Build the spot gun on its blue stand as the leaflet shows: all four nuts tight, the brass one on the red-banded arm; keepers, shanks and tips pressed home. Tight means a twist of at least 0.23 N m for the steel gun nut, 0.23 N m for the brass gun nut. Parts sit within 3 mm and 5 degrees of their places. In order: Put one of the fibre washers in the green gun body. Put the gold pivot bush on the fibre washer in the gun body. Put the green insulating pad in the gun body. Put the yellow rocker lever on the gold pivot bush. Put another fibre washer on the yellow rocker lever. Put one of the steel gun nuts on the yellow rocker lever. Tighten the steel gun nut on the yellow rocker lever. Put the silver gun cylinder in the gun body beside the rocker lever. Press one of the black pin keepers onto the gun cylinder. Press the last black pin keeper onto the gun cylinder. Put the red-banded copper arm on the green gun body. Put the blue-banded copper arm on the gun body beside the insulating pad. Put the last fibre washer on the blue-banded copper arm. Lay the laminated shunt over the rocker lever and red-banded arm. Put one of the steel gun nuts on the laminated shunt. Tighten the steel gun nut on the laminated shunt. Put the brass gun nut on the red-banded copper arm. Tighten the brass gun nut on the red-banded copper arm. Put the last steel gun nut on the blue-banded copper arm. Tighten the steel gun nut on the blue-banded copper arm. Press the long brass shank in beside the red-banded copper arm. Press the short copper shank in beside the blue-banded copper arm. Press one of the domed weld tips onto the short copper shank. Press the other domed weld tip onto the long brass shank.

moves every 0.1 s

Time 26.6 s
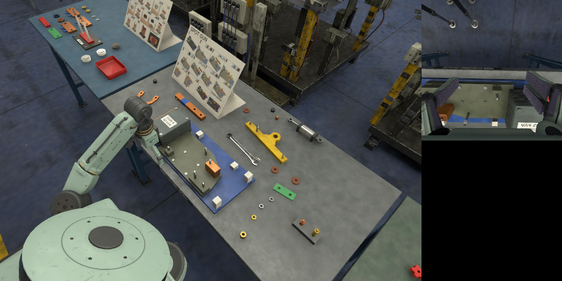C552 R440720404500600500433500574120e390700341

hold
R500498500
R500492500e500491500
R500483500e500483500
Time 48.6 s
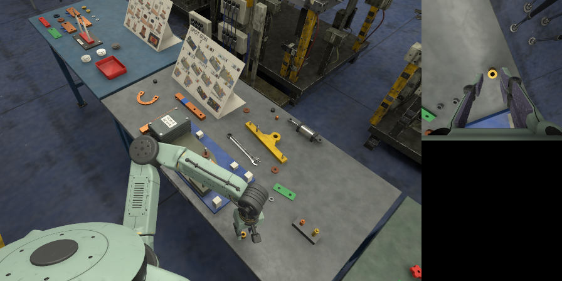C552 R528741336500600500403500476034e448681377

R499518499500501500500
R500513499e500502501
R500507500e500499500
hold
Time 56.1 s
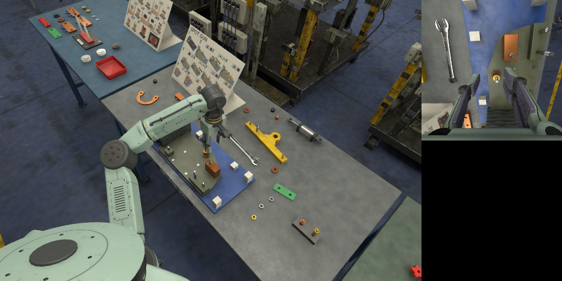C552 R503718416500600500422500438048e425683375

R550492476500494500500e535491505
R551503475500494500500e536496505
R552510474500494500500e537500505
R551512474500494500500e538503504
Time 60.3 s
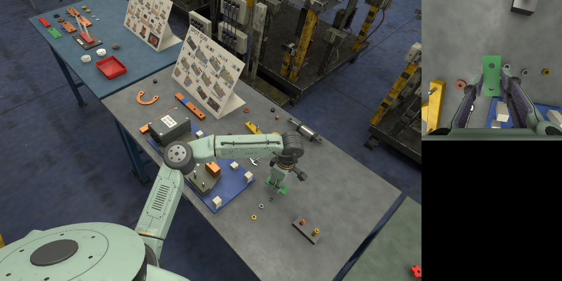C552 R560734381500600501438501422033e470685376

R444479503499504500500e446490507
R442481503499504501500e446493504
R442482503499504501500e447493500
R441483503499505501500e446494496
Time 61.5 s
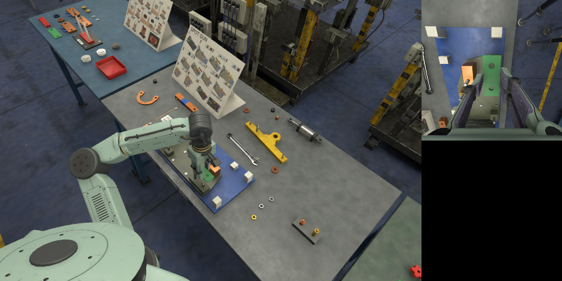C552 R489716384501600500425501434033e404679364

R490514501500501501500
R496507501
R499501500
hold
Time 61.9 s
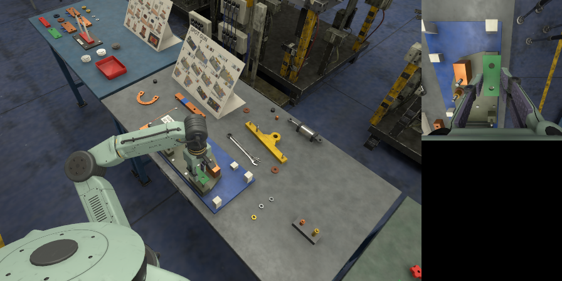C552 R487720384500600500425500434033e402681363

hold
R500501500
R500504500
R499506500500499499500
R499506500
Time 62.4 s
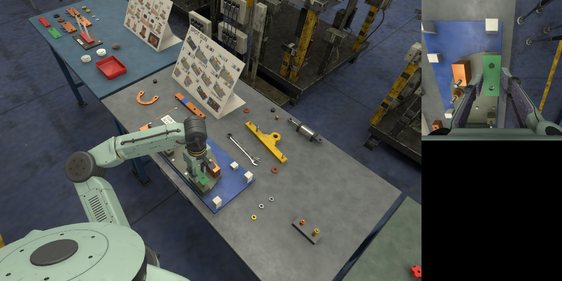C552 R486722384501600500425501434033e401682363

R500505500
R501505500
R500506500
R500506500
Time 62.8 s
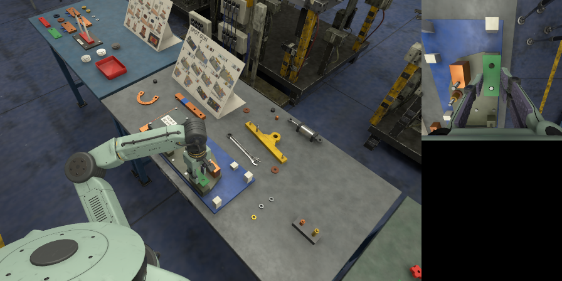C552 R487724384501600500425501434033e401684364

R500505500
R500505500
R500506500
R500506500
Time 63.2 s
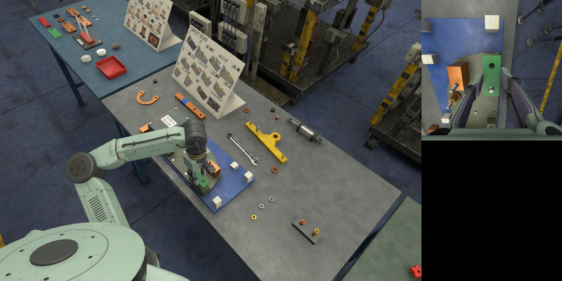C552 R487727384501600500425501434033e400685364

R500506500
R500505500
R500505500
R500506500
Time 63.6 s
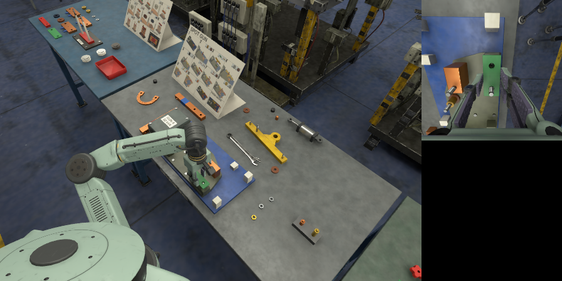C552 R487729384501600500425501434033e400686364

R500506500
R500505500
R500505500
R500506500
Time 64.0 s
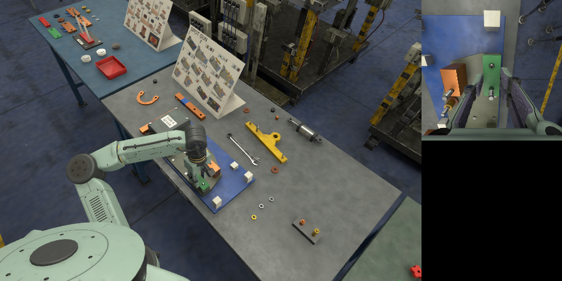C552 R487732384501600500425501434033e400687364

R500506500
R500506500
R499505500
R499505500
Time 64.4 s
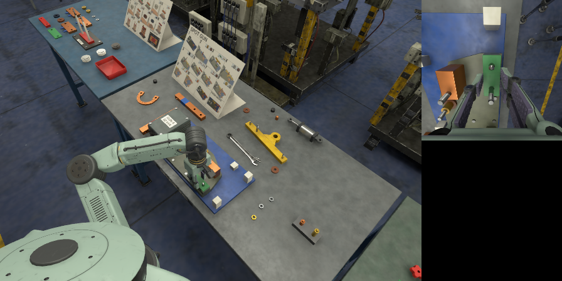C552 R487734384501600500425501434033e399689365

R500505500
hold
hold
R500502500500500500540
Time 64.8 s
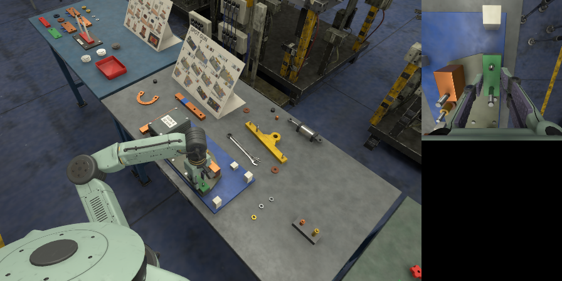C552 R487735384501600500425501434033e399689365

R500501500500500500540
R500500500500500500540
R500499500500500500540
R500500500500500500538
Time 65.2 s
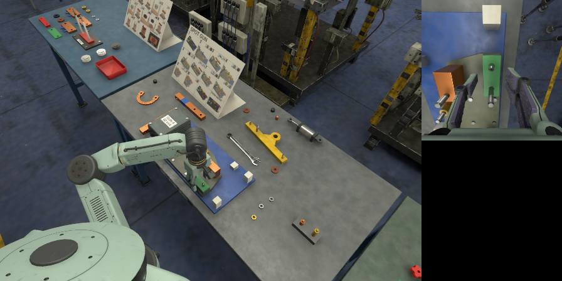C552 R487735384501600500425500434061e399690365

hold
hold
hold
hold
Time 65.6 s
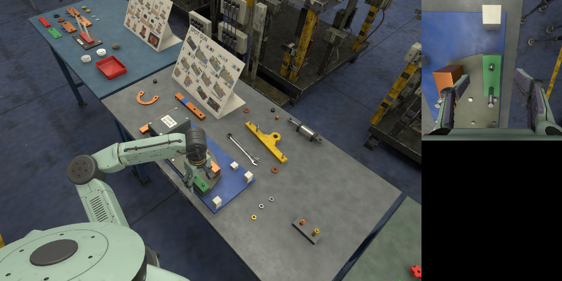C552 R487735384501600500425500434086e399690365

hold
hold
R500499500
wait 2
R500497500
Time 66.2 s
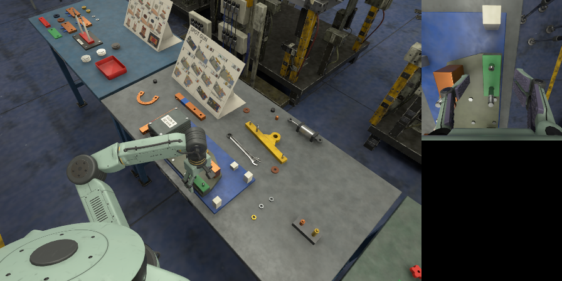C552 R487735384501600500425500434086e399690365

R501487500e502489498
R504475501500501500500
R516468505500502500500
R531469509500502500500
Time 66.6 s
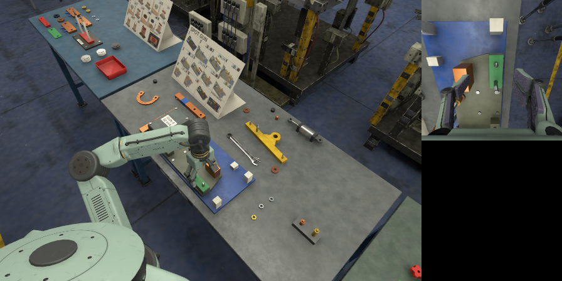C552 R491724386501600500424501435086e403684365

R545479514500502501500
R552490516500503501500
R554500516500503500500e553495517
R557505517500503499500e554498514
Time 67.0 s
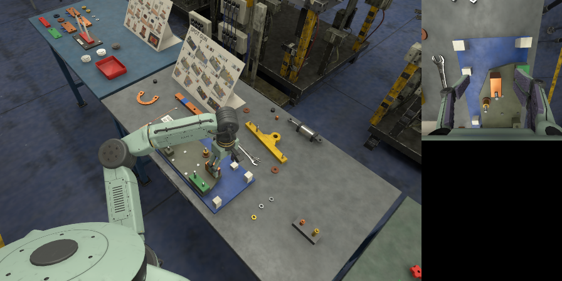C552 R513720393500600499421499438086e425679373

R557508517
R555509517501502500500
R556509517501503500500
R556510517501503499500e556505500
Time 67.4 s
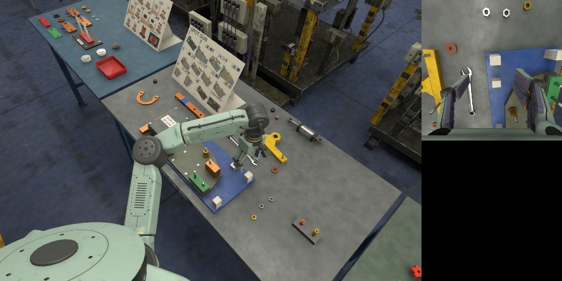C552 R538724400499600498419498441086e450681377

R556510517501503499500
R553509516
R546508514502502499500
R537507512
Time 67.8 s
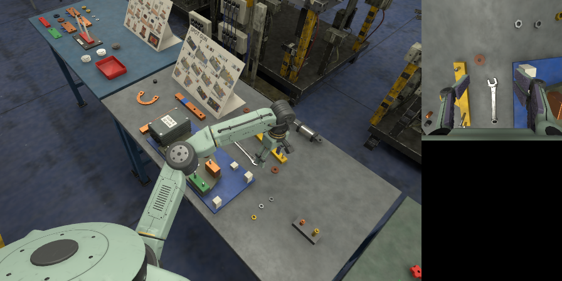C552 R559727406499600499417499444086e475684374

R520505507
hold
hold
hold
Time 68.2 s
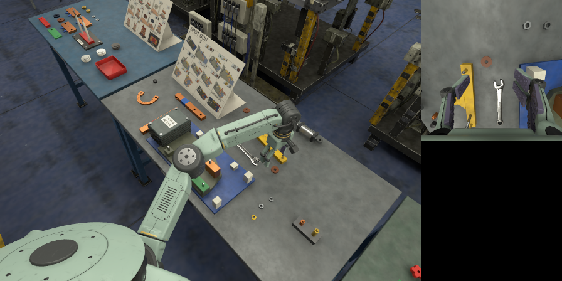C552 R562728407500600500417500444086e481686372

R500500500500500500500
hold
B504501500
B515503500
B530505500
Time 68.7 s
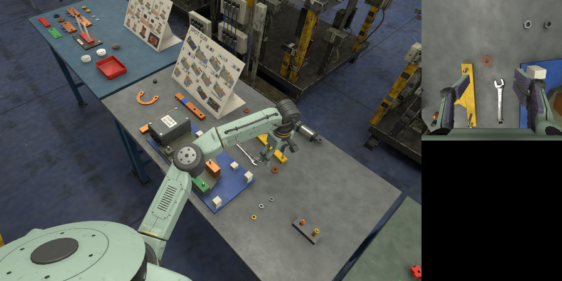C552 R562727409500600500417500444086e481686375

B544506500
R501503503 B553507500
B556508500
B554508500
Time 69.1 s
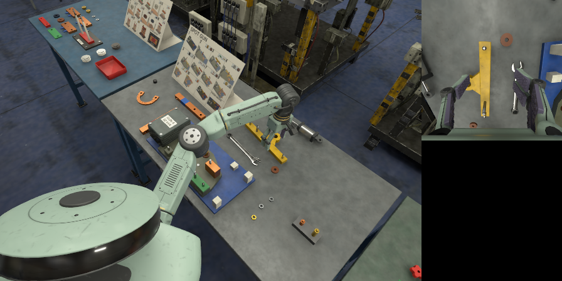C552 R565728431500600500417500444086e484686396

B547507500
B534506500
B520503500
hold
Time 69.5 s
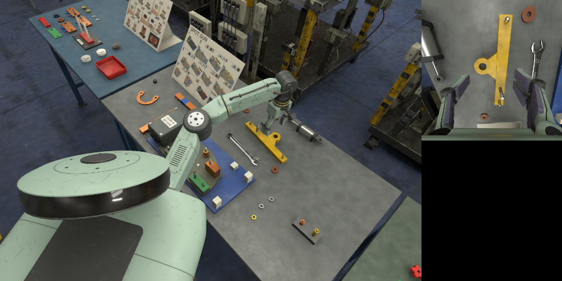C552 R567728448500600499417499444086e487686412

hold
hold
hold
hold
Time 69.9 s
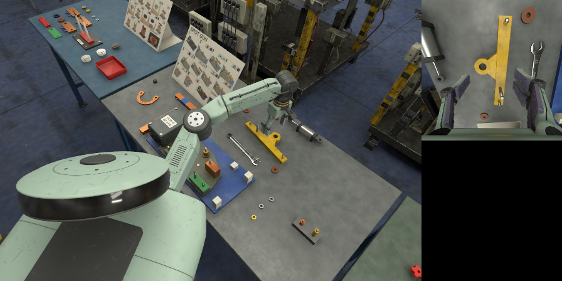C552 R567728447500600499417500444086e486686412

hold
hold
R500500500500500500524
hold
hold
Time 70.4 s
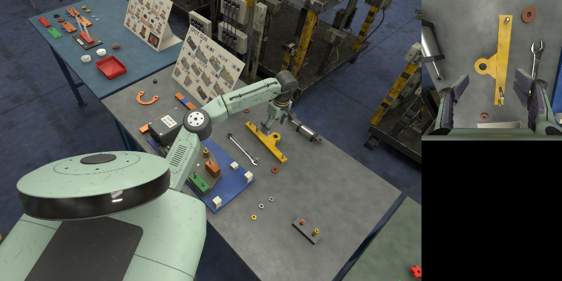C552 R567728447500600500417500444092e486686412

hold
hold
hold
hold
hold
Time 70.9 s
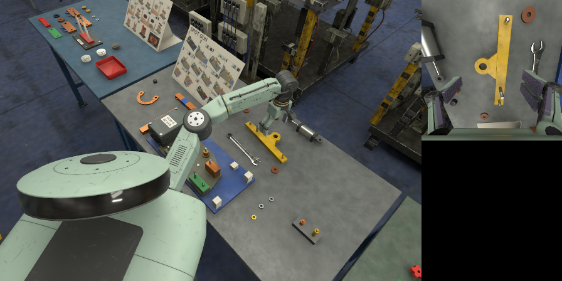C552 R567728447500600500417500444110e486686412

R500506500
R501518500
R501528500500501500500
R501532500
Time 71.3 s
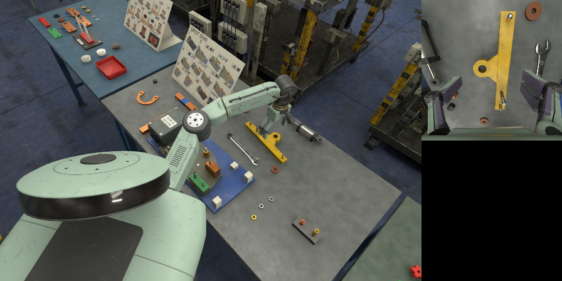C552 R568734447500600500417499445110e486689413

R501530499500501500500
R501527499500501500500e496510503
R501522499
R500516500500501499500
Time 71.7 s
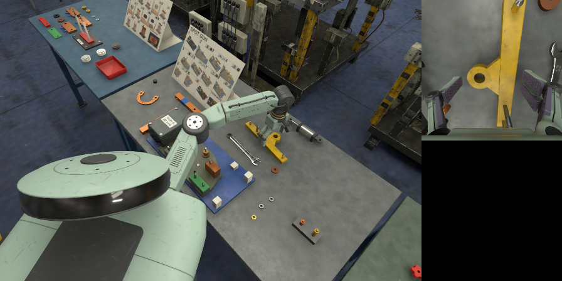C552 R568746447499600500416499446110e484694415

R500511500
R500505500500500500500
hold
hold
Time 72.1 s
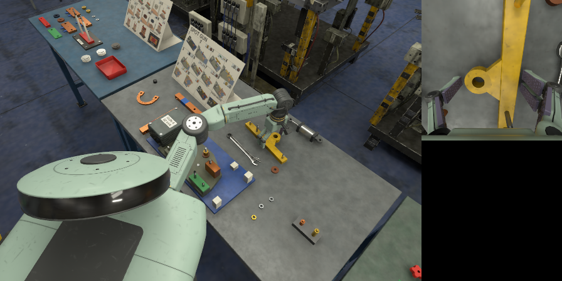C552 R568749447500600500416500446110e484696415

hold
R500500500500500500473
hold
hold
hold
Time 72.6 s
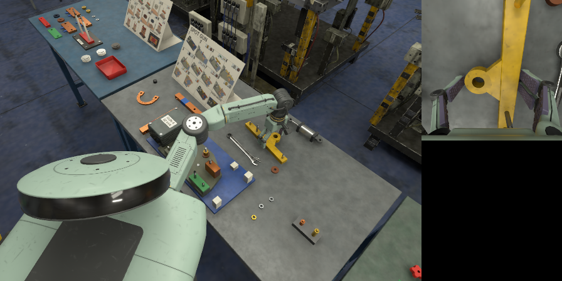C552 R568749447500600500416500446099e484696415

hold
hold
hold
hold
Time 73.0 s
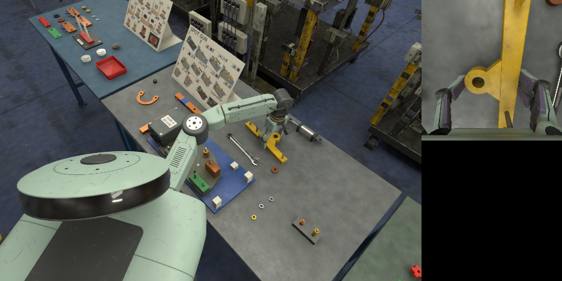C552 R568749447500600500416500446095e484696415

R499495500500502500500
R497484499500507500500
R492474498500514500500
R485471495500523500500
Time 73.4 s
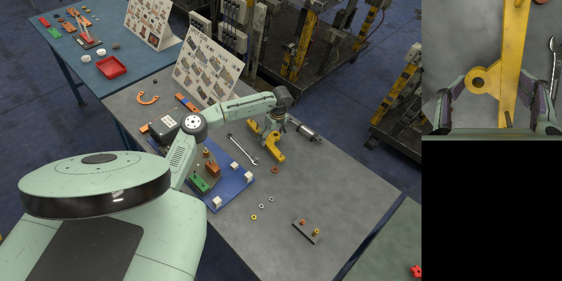C552 R567744446500600500410500456095e482694416

R480476494500529500500e478488504
R477482493500530501500e475490504
R476485492500530501500e475493504
R475486492500530501500e475496504
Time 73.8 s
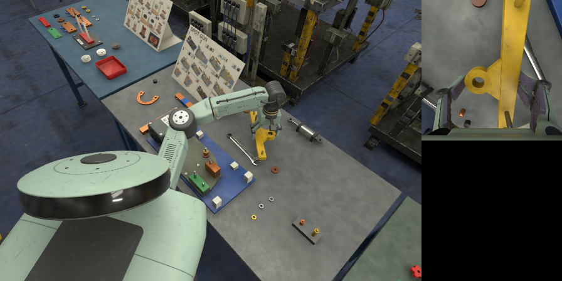C552 R557736443501600501400501500095e471690418

R474487493499530501500e475496503
R474489492499530501500e476498503
R474489492500530501500e475498502
R474490492500530501500e475498501
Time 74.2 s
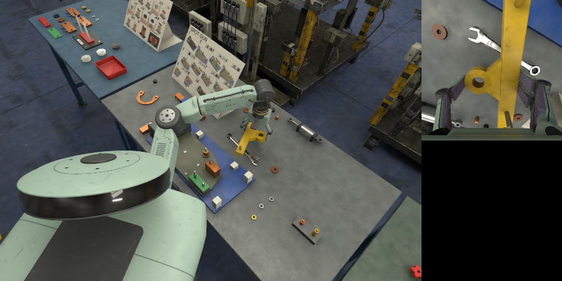C552 R546732440500600500411500545095e459689419

R474489492500530501500e475498500
R474490492500530501500e474493498
R473490492500530500500e473487496
R473491492500530501500e473489495
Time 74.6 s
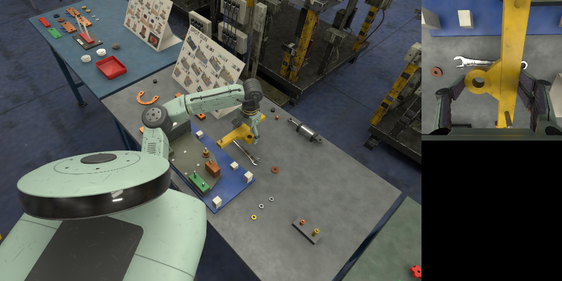C552 R534728436501600500440500580095e447687418

R473491491500530501500e476498497
R473491491500531501500e474495495
R473491492500531500500e473488492
R473490492500530500500e474491492
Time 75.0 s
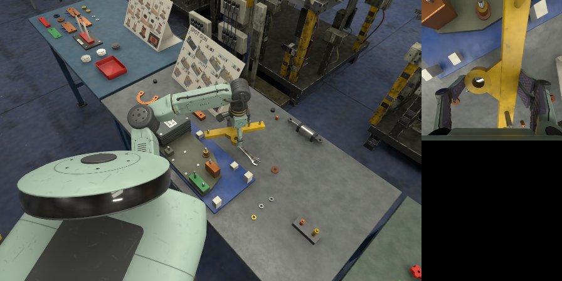C552 R523725433500600500483500599095e436684416

R474491492500530500500e477502495
R474492492500530501500e476498493
R473494492500530501500e474491489
R473494491501530500500e474497490
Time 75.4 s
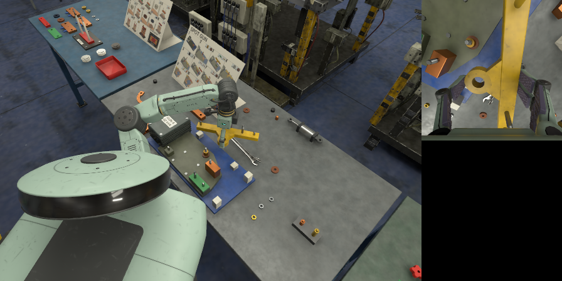C552 R513723429500600499524501597095e425683413

R473496492501530500500e474499489
R473498492500531500500e473496487
R477503493500526500500e477502490
R483510495500520500500e483510495
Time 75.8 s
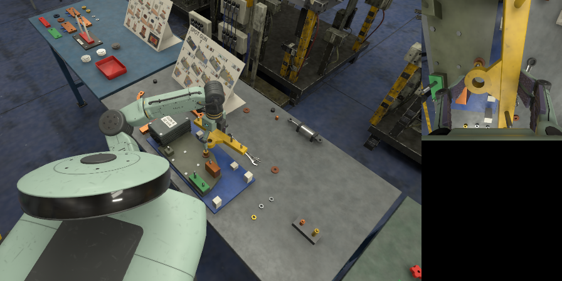C552 R500723425500600500567500574095e414684408

R491513497500512500500e490511498
R497507499500505500500e495505499
hold
hold
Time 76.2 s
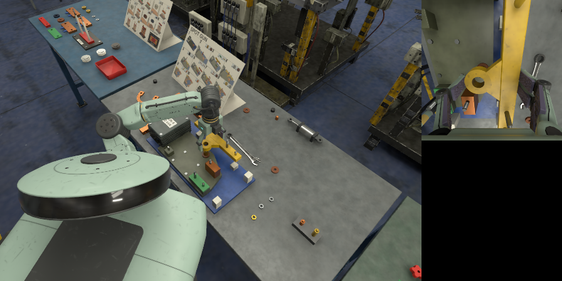C552 R498727425500600500575500566095e411687408

hold
R500499500
R500501499501500499500
R500503499502500498500
R500504499
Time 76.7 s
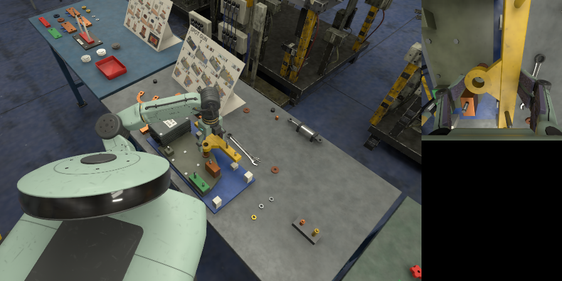C552 R498728425501600501575499566095e411687407

R500503499
R500503500
R500504500
R500504500
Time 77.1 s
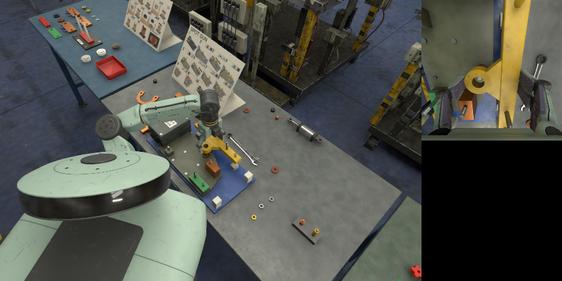C552 R498731425501600501575498566095e410689408

R500503500
R500503500
R500504499
R500504499
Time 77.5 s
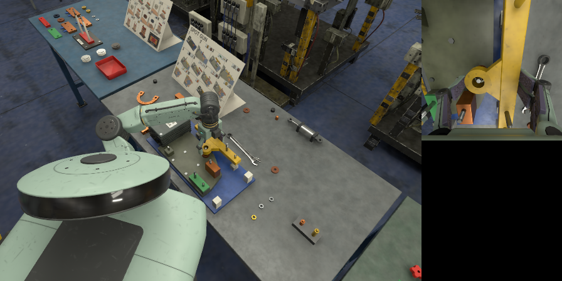C552 R498733425501600501575498566095e410690408

R500502500
R500501500
R500500500
R500500500
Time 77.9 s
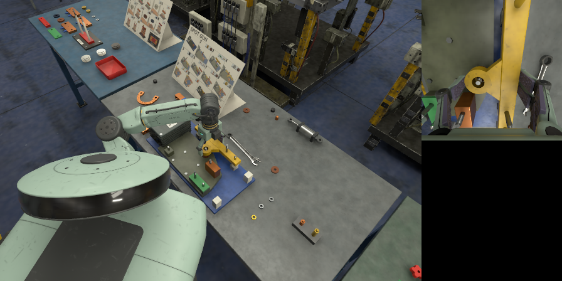C552 R498735425501600501575498566095e410691408

R500501500
R500502500
R500503500
R500503499e499499499
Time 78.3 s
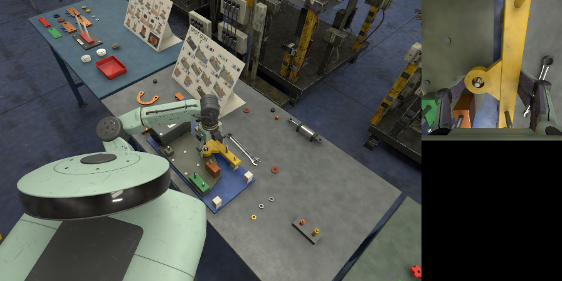C552 R498737425501600501575498566095e410692408

R500504499e499499499
R499503500
R499503500
R500503500
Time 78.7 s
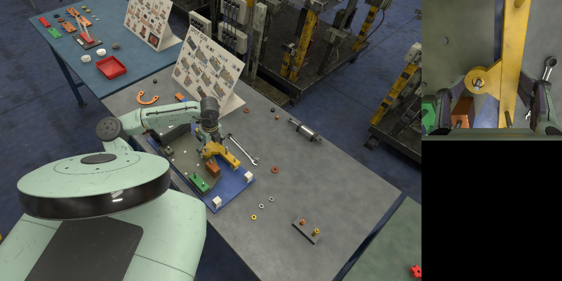C552 R497739425501600501575498566095e409693408

R500502500
hold
R500499500
hold
R500499500500500499514
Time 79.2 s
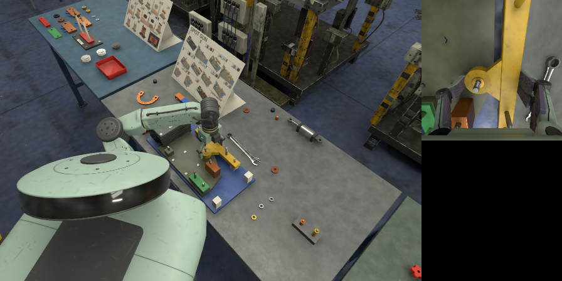C552 R498740425501600501575499566095e409693408

R500501500500500500511
R500501500
R500500500
hold
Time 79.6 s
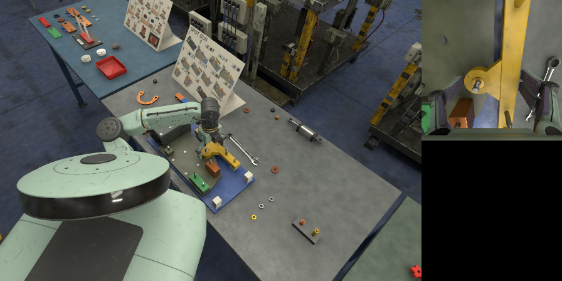C552 R498740425501600501575499566106e409693408

R500492500501500500500
R500480501502500501500
R505470510503499502500e512479501
R513467522505499504500e523474505
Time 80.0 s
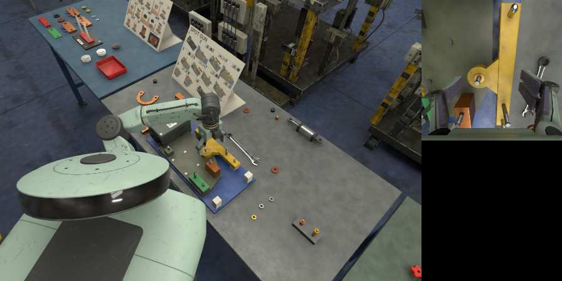C552 R498732426499600504575498566106e411688408

R521474534508499505500e533477509
R527484543509498505500e539480510
R530494548509498505500e543487511
R530502549509499505500e543494511
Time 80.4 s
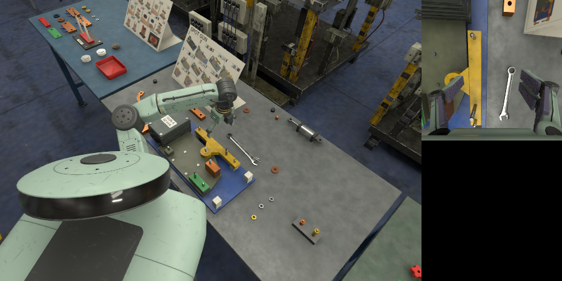C552 R509724444492599515573496568106e428680413

R530506550510499505500e544498510
R531507551511499505500e546500508
R530507550510499505500e547502506
R530507550510499505500e549505504
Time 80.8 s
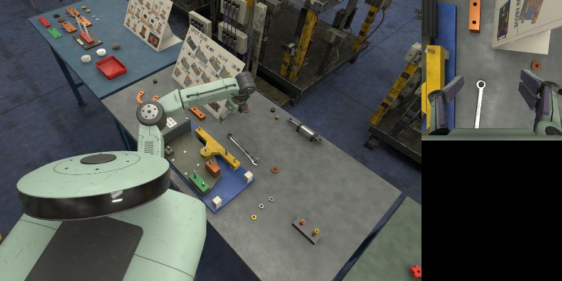C552 R522727465483595527573494568106e449680416

R530509549511499504500e549508502
R530510548511499504500e551511499
R526509543510499504500e550512497
R523509539509500504500e547513494
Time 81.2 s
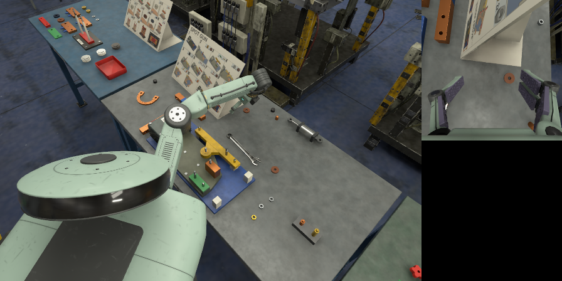C552 R533730483477590537572490569106e471685416

R518511530507500503500
R512513520505500501500
R507510512
hold
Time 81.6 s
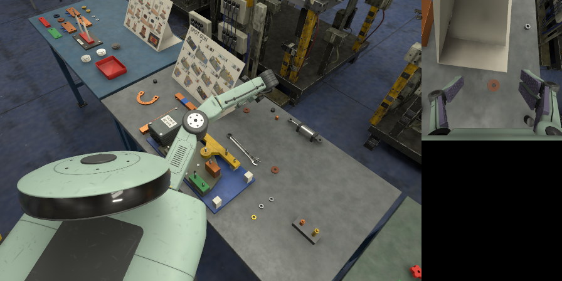C552 R540734495474586543572487569106e484690414

hold
hold
R502509501501500500460
R504518501500500500460
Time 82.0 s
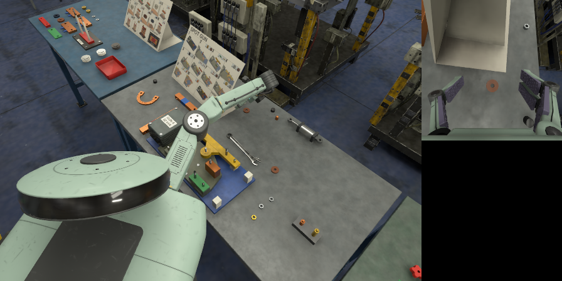C552 R540736495474586544572487568106e484690414

R505521501500500501460
R504518501500500501460
R504515501500500500460
R503511501500500500462
